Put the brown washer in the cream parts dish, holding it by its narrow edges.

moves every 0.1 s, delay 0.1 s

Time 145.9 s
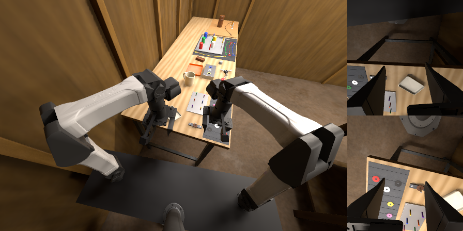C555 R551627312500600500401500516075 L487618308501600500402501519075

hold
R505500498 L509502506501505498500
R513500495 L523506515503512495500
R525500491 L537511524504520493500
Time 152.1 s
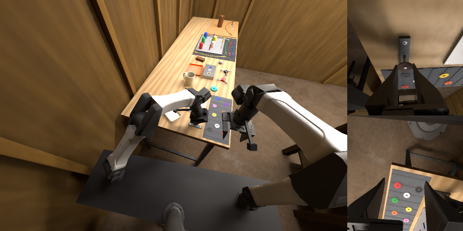C555 R572628304501600499401501517075 L538657346539592490521502598028

L465455519502504496500
L446464526501503497500
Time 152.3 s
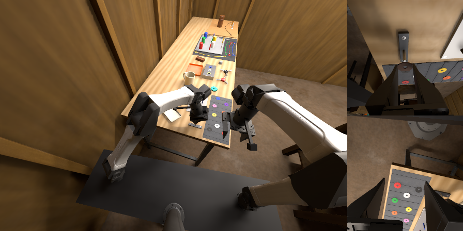C555 R572628304501600499401501517075 L537654346539592490522501597028

L434474533
L429486535501502499500
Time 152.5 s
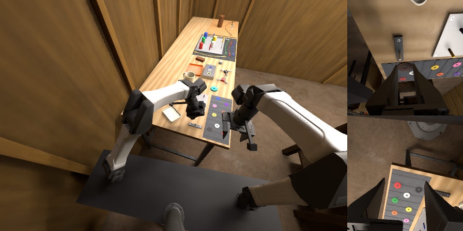C555 R572628304501600499401501517075 L530647352541591492523499597028

L433497538502502499500
L440506538503502498500
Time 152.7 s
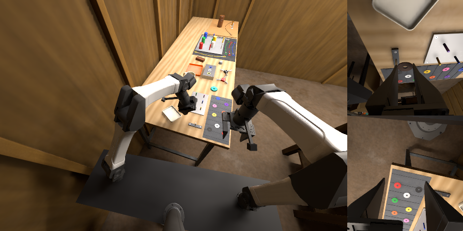C555 R572628304501600499401501517075 L518646358541591493521498598028

L447519531500502499500
L455530524498502499500
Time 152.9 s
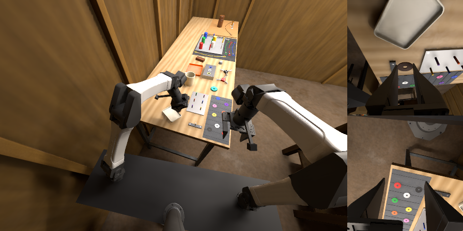C555 R572628304501600499401501517075 L508648364540591493520499598028

L468532515498502499500
L480533508497502500500
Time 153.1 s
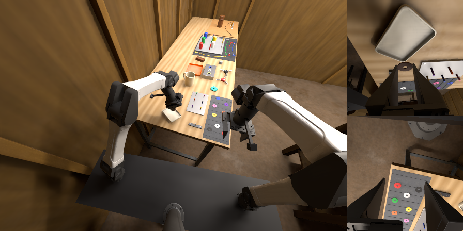C555 R572628304501600499401501517075 L501651368540591493519499598028

L491528502
hold
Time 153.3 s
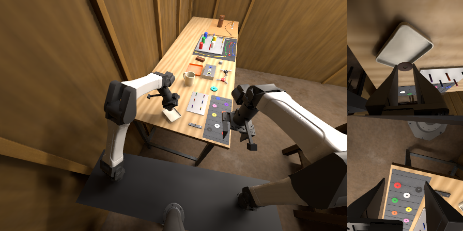C555 R572628304501600499401501517075 L497654369539592492519500598028

hold
hold
